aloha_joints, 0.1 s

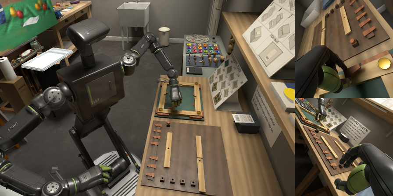R joints 41 76 -58 105 147 -52 -89, 383 -221 152, 8 50 -86, 14 85 51, 36, tips 15 22 124, 24 72 125, 6 72 125, -10 40 66, -22 39 59. L joints 71 116 -107 122 117 -27 -66, 244 421 76, 6 4 -100, -74 68 -2, 8, tips 15 -31 125, 15 -65 126, 6 -44 69, -10 -41 61, -22 -40 55. Torso joints 443. Base. Camera 840 -385 926, -57 54 -61, 70 71 -3
[1.237, 2.023, -1.874, 2.136, 2.044, -0.477, -1.153, 0.09, 0.015, -0.031, 0.125, 0.015, -0.065, 0.126, 0.006, -0.044, 0.069, -0.010, -0.041, 0.061, -0.022, -0.040, 0.055, 0.708, 1.334, -1.014, 1.837, 2.564, -0.903, -1.553, 0.37, 0.015, 0.022, 0.124, 0.024, 0.072, 0.125, 0.006, 0.072, 0.125, -0.010, 0.040, 0.066, -0.022, 0.039, 0.059, 0.443, 0.000, 0.000, 0.000]

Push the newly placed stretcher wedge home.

[1.335, 2.139, -1.992, 2.082, 2.168, -0.557, -1.396, 0.00, 0.016, -0.037, 0.123, 0.016, -0.060, 0.124, 0.006, -0.044, 0.069, -0.010, -0.041, 0.061, -0.021, -0.040, 0.055, 0.709, 1.333, -1.015, 1.836, 2.562, -0.903, -1.551, 0.37, 0.015, 0.022, 0.124, 0.024, 0.073, 0.125, 0.006, 0.073, 0.125, -0.010, 0.040, 0.066, -0.021, 0.039, 0.059, 0.443, 0.000, 0.000, 0.000]
